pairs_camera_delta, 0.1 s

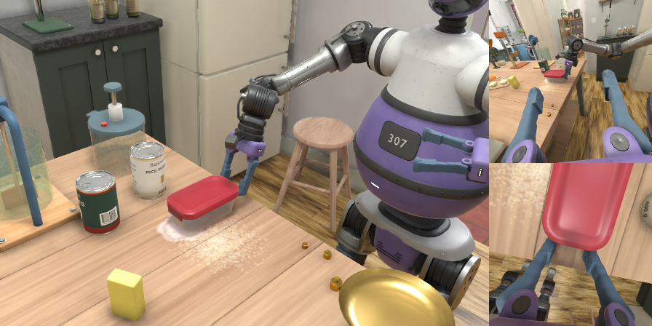R -27 51 1134, -30 92 25, -70 -39 60, 46. L 358 -27 933, -90 -19 39, 43 -55 72, 100. Camera 683, 3 -85 -52

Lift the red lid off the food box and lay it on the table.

R: position x=+0 y=-5 z=-3 rotation rx=+0.0 ry=+0.0 rz=+0.0 grip=-10
